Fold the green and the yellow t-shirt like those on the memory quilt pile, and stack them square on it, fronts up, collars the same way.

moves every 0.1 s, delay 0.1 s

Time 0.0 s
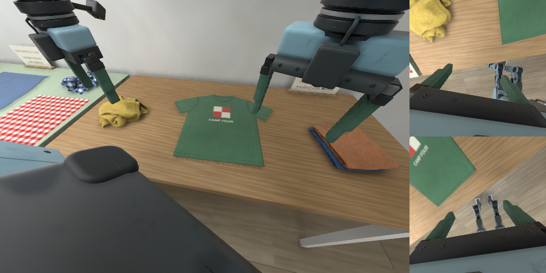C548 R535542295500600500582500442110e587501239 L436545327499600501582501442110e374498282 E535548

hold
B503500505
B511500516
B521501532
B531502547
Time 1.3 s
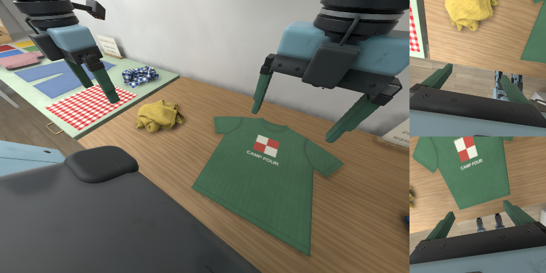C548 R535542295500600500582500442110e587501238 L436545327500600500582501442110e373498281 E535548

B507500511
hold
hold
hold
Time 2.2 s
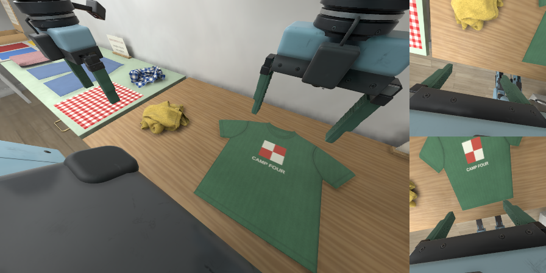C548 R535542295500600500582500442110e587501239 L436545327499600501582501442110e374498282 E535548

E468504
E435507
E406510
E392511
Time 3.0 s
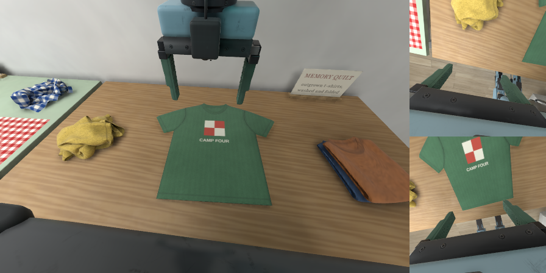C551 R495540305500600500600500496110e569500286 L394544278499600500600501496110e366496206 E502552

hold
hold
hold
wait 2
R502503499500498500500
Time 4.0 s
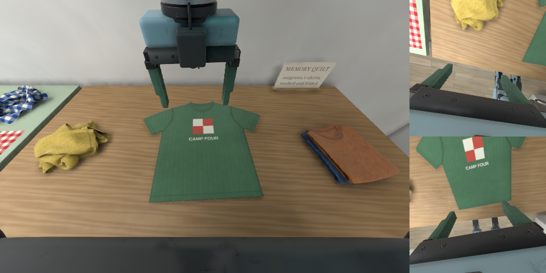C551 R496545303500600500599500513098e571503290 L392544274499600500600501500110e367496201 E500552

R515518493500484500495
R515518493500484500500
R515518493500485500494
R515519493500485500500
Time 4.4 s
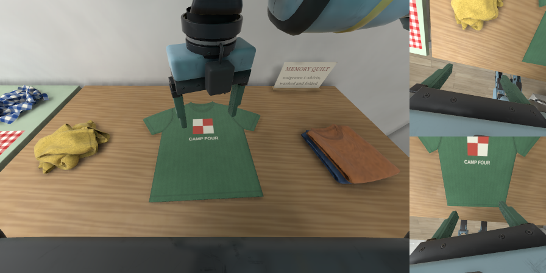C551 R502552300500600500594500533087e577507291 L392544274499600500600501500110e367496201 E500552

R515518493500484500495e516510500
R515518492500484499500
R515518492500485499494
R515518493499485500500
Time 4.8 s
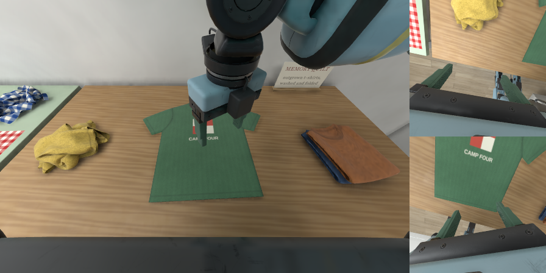C551 R509561296500600500582500557076e586513291 L392544274499600500600501500110e367496201 E500552

R515518493499484500495
R515518493500484500500
R515518493500485500494
R515518493500485500500
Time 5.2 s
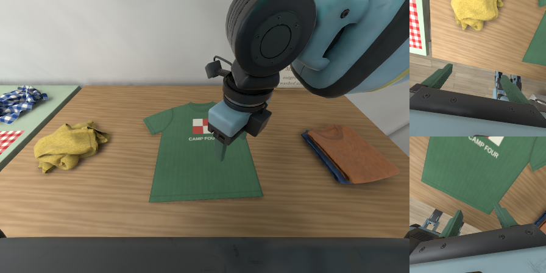C551 R516569293500600500566500575065e593520291 L392544274499600500600501500110e367496201 E500552

R515518493500484500495
R515518493500484499500
R515518493500485499494e516509495
R515518493500485500500
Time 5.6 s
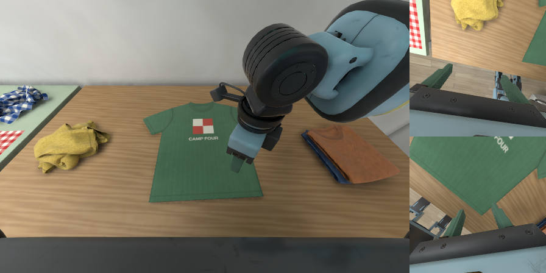C551 R522576290500600500547500588054e600525289 L392544274499600500600501500110e367496201 E500552

R515518492500484500495
R515518492500484500500
R515518493500485500494
R515519493500485500500
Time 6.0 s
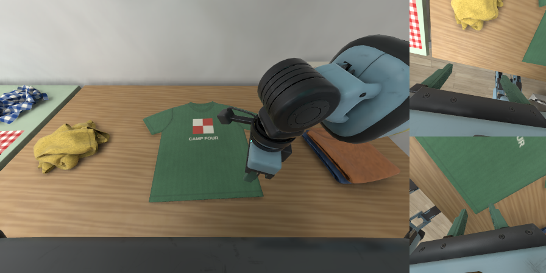C551 R528583287500600500527500596043e605529287 L392544274499600500600501500110e367496201 E500552

R515518493500484500495
R515517493500485500500
R514516493500486499500
R510512495500489499500
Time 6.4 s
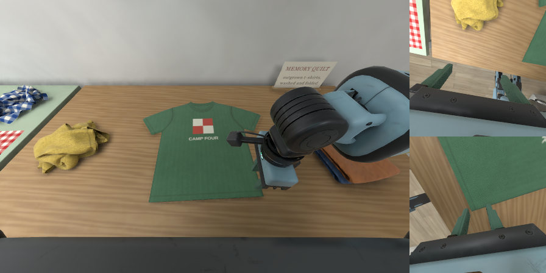C551 R535592284500600500502500600038e613536282 L392544274499600500600501500110e367496201 E500552

R506508497500493500500
R503504499
hold
hold
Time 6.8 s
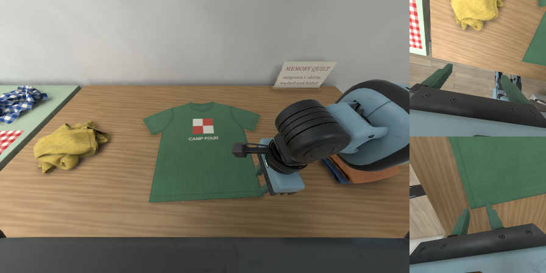C551 R537594283500600500495500600038e614538281 L392544274499600500600501500110e367496201 E500552

hold
L500501500
L500503500500500499500
L500506500500501498500
L500509500500502496500e491513501
L501512501501503495500e488519502
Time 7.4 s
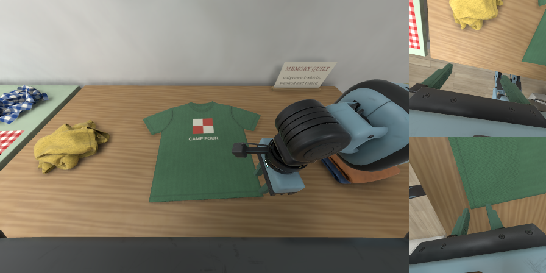C551 R537594283500600500496500600038e614538281 L392546274501600500600499499110e366498201 E500552

L502515501501503494500e487524503
L504517502500504494500e487526505
L507519503500506493500e487527507
L510522505501507492500e486532510
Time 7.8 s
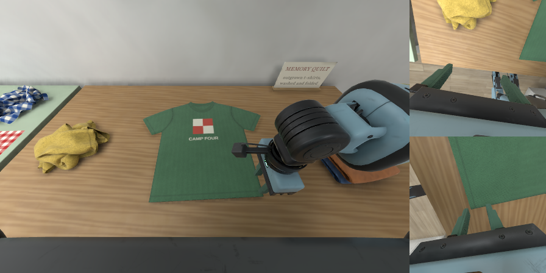C551 R537594283500600500496500600038e614538281 L394554275512599500599488492110e359511203 E500552

L514523506501509492500e486535514
L519524507501511492500e488537519
L523524509501512492500e490538524
L528522510501514493500e492536529
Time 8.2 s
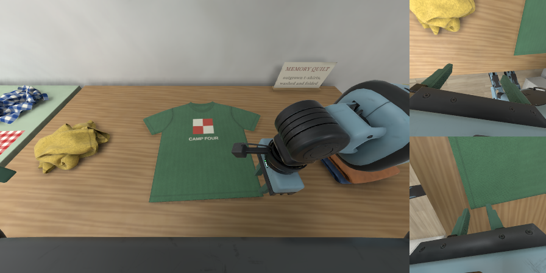C551 R537594283500600500496500600038e614538281 L402564278525597499594476476110e354527211 E500552

L533521511502516494500e495533534
L537519510502517494500
Re500500501 L540516509502519495500e502529542
L542514508503520497500e506525545
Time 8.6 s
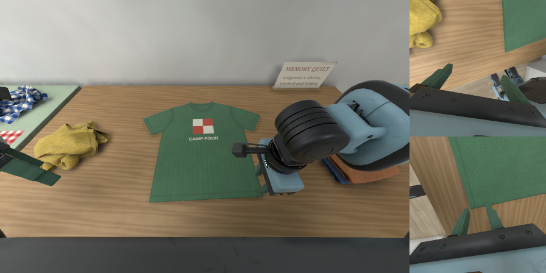C551 R537594283500600500496500600038e614538281 L418573282532594494582469452110e353541228 E500552

L543511507504521499500e511518549
L543510504504521500500e514514548
L542507502505522501500e517507547
L540506500505522502500e519502545
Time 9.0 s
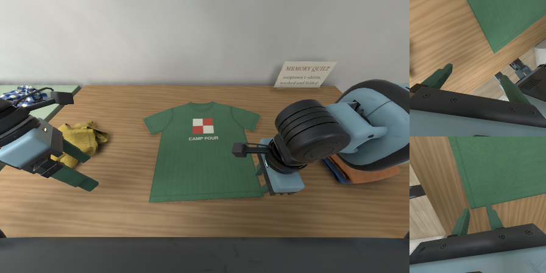C551 R537594283500600500496500600038e614538281 L437577284529595490562473427110e359547249 E500552

L537505498506521504500e521497543
L533504497506520505500e524494541
L530503496506519505500e525489537
L526504495506518506500e524487533
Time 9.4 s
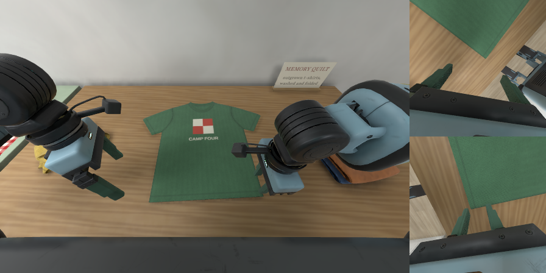C551 R537594283500600500496500600038e614538281 L452579283519598490538483409110e370544267 E500552

L522504494506517507500e525485530
L518503495505515507500e524485526
L514503496505513506500e521485520
L510503496504511505500e518487515
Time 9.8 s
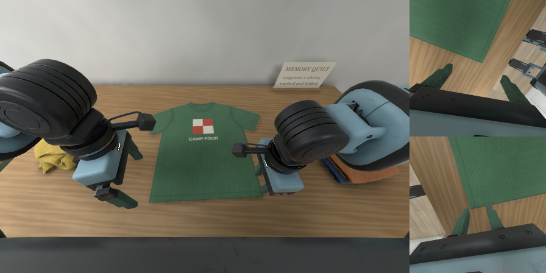C551 R537594283500600500496500600038e614538281 L459581281508599494519493402110e378539276 E500552

L508502496504509505500e516488513
L506502497503507504500e514491510
L504501499502505503500e508491506
L502501499501503502500e505496504
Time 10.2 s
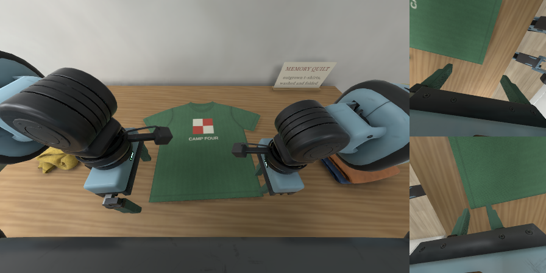C551 R537594283500600500496500600038e614538281 L463582280501600499506499400110e386533283 E500552

hold
hold
hold
hold
R500501500 L500503500500501500495
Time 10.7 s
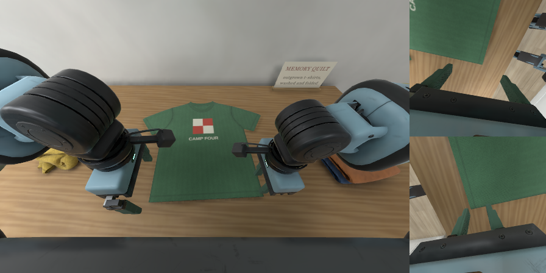C551 R537594283500600500496500600038e614538281 L463581280500600500505500400110e386533283 E500552

R500503500 L500507501500501500479
R500507500 L500514501
R500509500 L501519501500500500482
R500510501 L501522500
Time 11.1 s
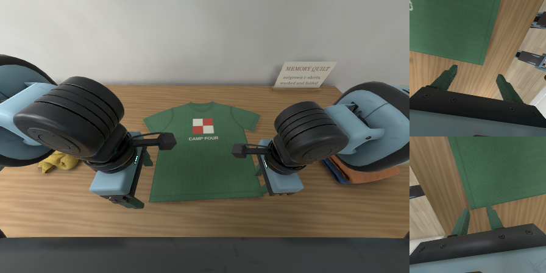C551 R537595283500600500496500600038e614539281 L463585280500600500504500400089e386535283 E500552

R500510501e500502500 L500523500500500500481
R500511500 L500523500
R500511500 L500523501501500499482
R500510500499500500500 L500522501
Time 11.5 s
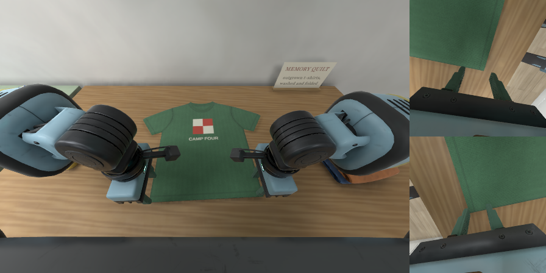C551 R537601283500600500496500600038e614542281 L463596280500600500504500400049e386543284 E500552

R500509501 L500520501500500500494
R500507501 L500515500
R500505500 L500510500
L500505500
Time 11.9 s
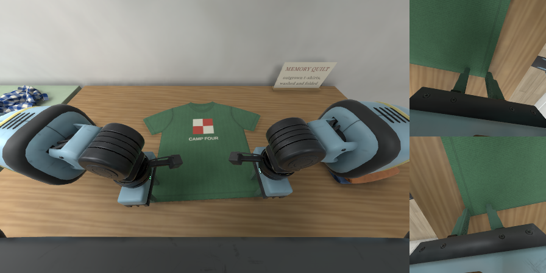C551 R537605284500600500496500600038e614543281 L463604280500600500504500400036e386547283 E500552

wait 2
L500500500
R500501500 L500501500
R500503500 L500502500
R500503500 L500503500
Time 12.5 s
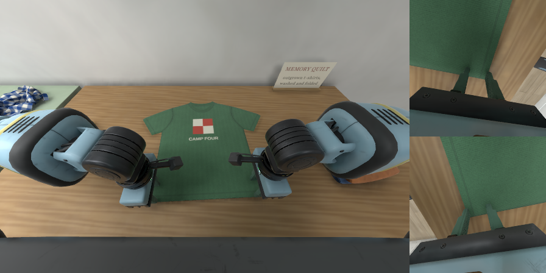C551 R537605284500600500496500600038e614544281 L463605280500600500504500400036e386548283 E500552

R500503500 L500503500
R500503500500500500497 L500503500
R500503500 L500502500
L500502500
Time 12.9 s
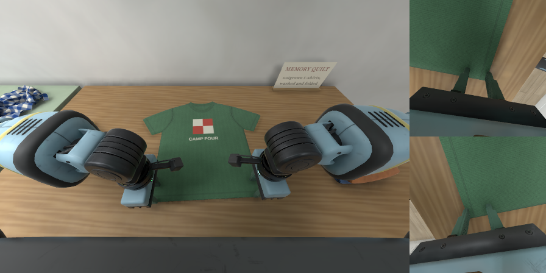C551 R537606284500600500496500600035e614544281 L463607280500600500504500400036e386549283 E500552

L500503500
R500503500
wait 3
R500502500
R500502500500500499494 L500503500500500500492
hold
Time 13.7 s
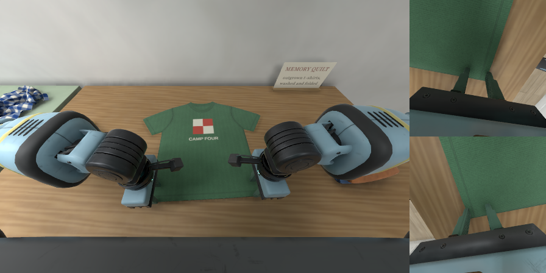C551 R537606284500600500495500600034e614544282 L463607280500600500504500400035e386549283 E500552

R501502500500500500500
R501503501 L500502501
R500503501500500500495 L500502501500500500496
hold
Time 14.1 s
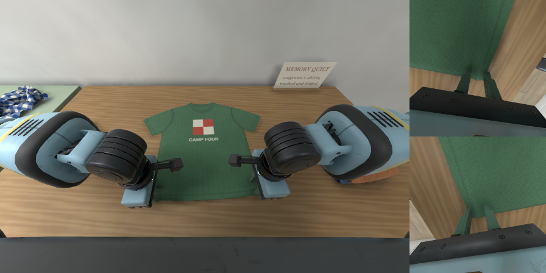C551 R537606284500600500495500600029e614545282 L463607280500600500504500400029e386549283 E500552

R500502500
hold
R500503500500500500495 L500503500500500500494
hold
hold
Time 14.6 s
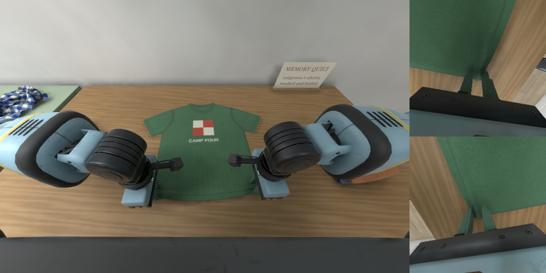C551 R537606284500600500495500600020e614545282 L463607281500600500504500400020e386549283 E500552

L500502500
R501502500500500500494 L500502500500500500495
hold
hold
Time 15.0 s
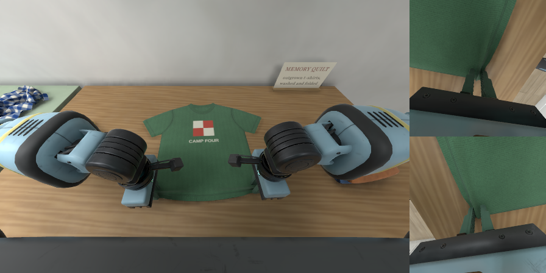C551 R537606284500600500495500600014e614545282 L463607280501600500504500400015e386549283 E500552

hold
R500503501500500500496 L499503500500500500495
hold
hold
hold
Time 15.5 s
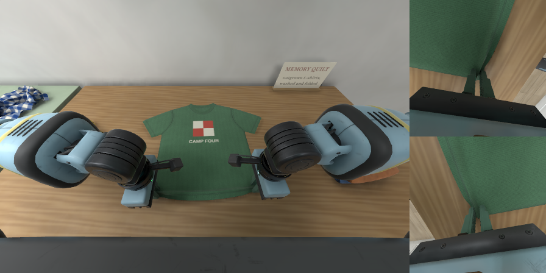C551 R537606284500600500495500600011e614545282 L463607280501600500504500400011e386549283 E500552

R500502500500500499494 L500502501500500501495
R500503500500500499494 L500502501500500501495
R501503500500500500500 L500503500
hold
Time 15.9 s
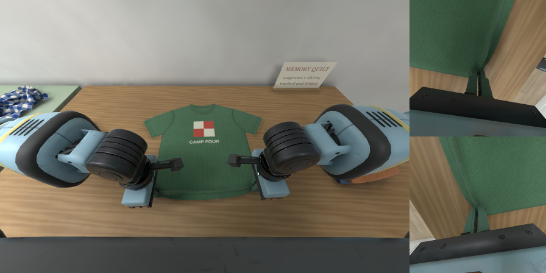C551 R537606284500600500495500600004e614545282 L463607281500600500504500400005e386549283 E500552

hold
R500502500500500500490 L499502500500500500490
hold
R500503500 L500503501
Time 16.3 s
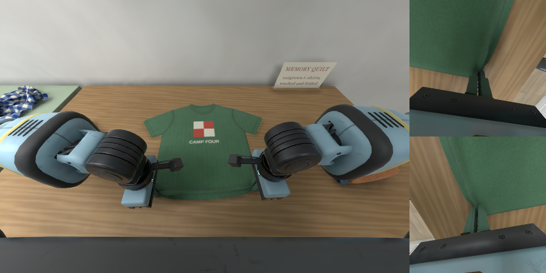C551 R537606284500600500495500600004e614545282 L463607280500600500504500400004e386549283 E500552

hold
hold
hold
L500502500
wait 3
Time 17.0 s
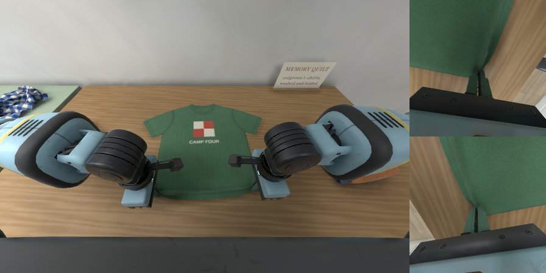C551 R537606284500600500495500600004e614545282 L463607280500600500504500400004e386549283 E500552

hold
R501498500 L500498501
R501492499500501500500 L499491502
R500481497500502500500 L499481502500501500500
R500472496500502500500 L500472502500502500500
R501468496500502500500 L500468503500502500500
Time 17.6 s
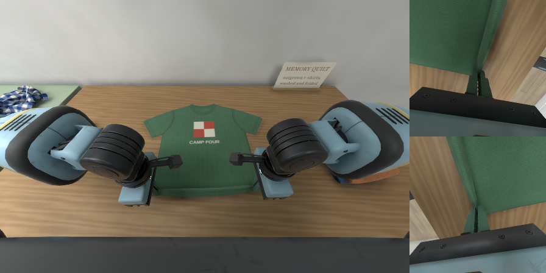C551 R537602283500600500497500600004e614542281 L463602281500600500503500400004e386547283 E500552

R501467497499503500500 L500467503499502500500
R500467498499502501500 L500466501499502499500
R500466498498501503500e506481494 L500466500499501497500
R500466498498501506500e509484491 L500466499498500494500e490482491
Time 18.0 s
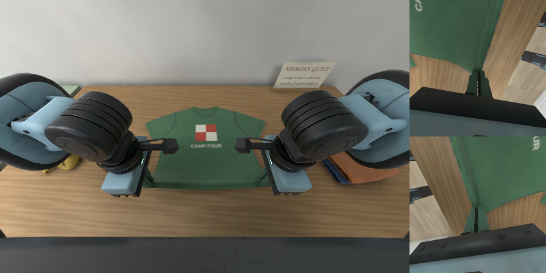C551 R537588282499600500500500600004e615535280 L463588282501600500500500400004e386539283 E500552

R499466499498500507500 L501466499497501493500
R499466499497500507500 L501465499497501493500
R499466500497500507500 L501466499497500493500
R499465500497500508500 L501466499497500492500
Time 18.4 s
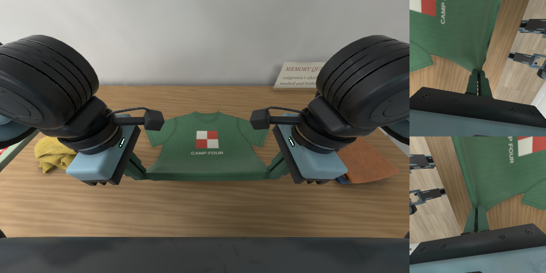C551 R537571281488599496500504600004e620528275 L463571281512599496499496400004e381531279 E500552

R500465499497500508500e508489489 L500466499497500493500
R500466499497500508500e506489490 L500465499497500493500
R499466499498500507500e506490492 L501466499498500493500
R499465499498500507500 L501466499498500492500
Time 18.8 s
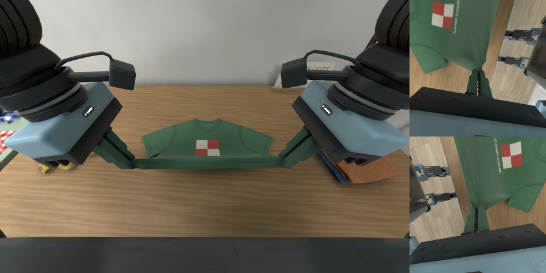C551 R537555281477597492499508600004e623523271 L464555281523597492499492400004e379527276 E500552

R499465499497500508500 L501465498497500492500
R499466498497500509500 L501466498497500492500
R499466497497500509500 L501466497497500491500e497492494
R499465496496500509500 L501465496496500490500e496492493
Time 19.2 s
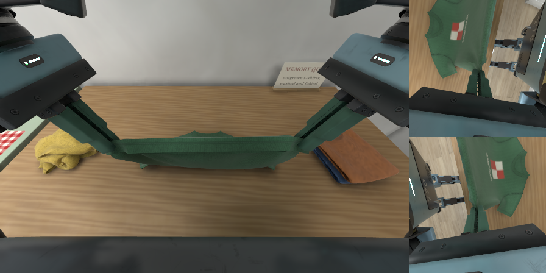C551 R536540280465593489498512599004e624521269 L464540280535593488498488401004e377524273 E500552

R499465495496500510500 L501465495496500490500
R499465495497500510500e503494494 L501465494496500490500
R499466494497500510500e502492494 L502466493497500490500
R498465492497500510500 L501465492497500490500
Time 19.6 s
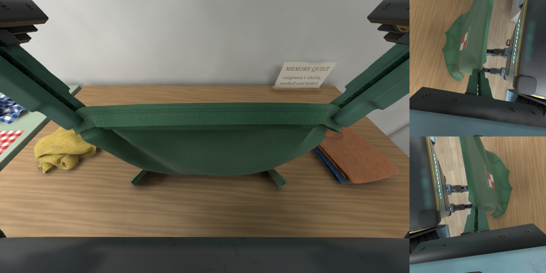C551 R536524278452586484496516599004e625518266 L464524278549586484496484401004e376520271 E500552

R498465491496500510500 L501465492496500490500
R499465491496500510500 L501465491496500490500
R499465491497500510500 L501465491497500490500e500493497
R499466491497500510500 L501466490497501491500e500491496
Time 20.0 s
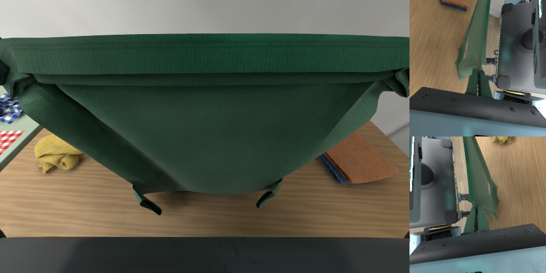C551 R535511275441578480494520598004e625517266 L465511275559578480494480402004e376519270 E500552

R499469491497500509500 L501469491496501491500
R500476493497500507500e500495497 L501477493497500493500
R500485496498500504500e501496497 L500485496498500496500
R500493498499500502500 L500493498499500498500
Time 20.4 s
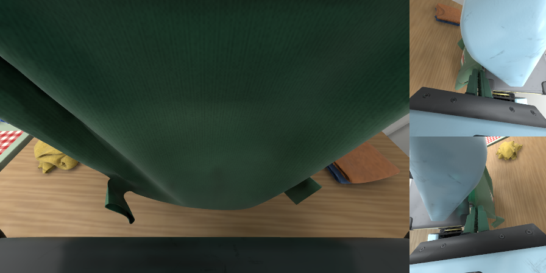C551 R535497271431569477491523597004e625514264 L465497271569569477490477403004e377515269 E500552

L500498499500500499500
hold
hold
hold
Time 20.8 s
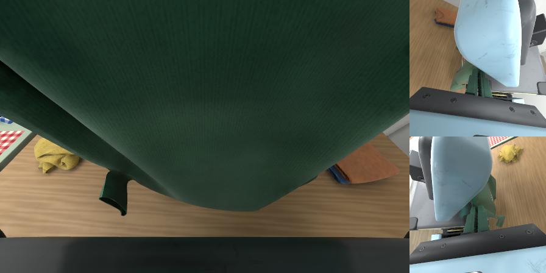C551 R535496271430568477491524597004e625514265 L465496271570568477490477403004e376515269 E500552

hold
hold
hold
hold
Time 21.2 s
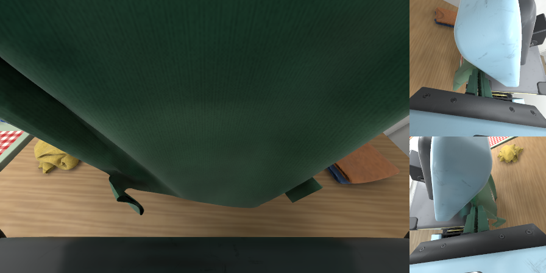C551 R535496271430568477491524597004e625514265 L465496271570568477490477403004e376515269 E500552

hold
hold
hold
hold
